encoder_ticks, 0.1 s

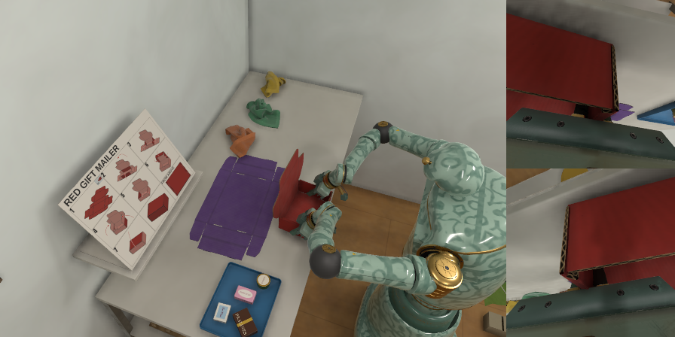R joints 87 32 -89 111 71 -99 111, 572 -108 40, 55 -1 -84, -1 100 -1, 9. L joints 113 25 -120 111 74 -77 124, 565 103 39, 54 1 -84, -2 100 0, 9. Torso joints 216. Base. Camera 358 896 1296, 29 -60 -74, -90 -43 0
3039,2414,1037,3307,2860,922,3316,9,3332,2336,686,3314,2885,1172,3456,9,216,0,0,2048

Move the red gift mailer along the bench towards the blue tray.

3041,2410,1033,3305,2865,913,3317,0,3334,2329,686,3308,2896,1162,3470,0,216,-9,39,2037
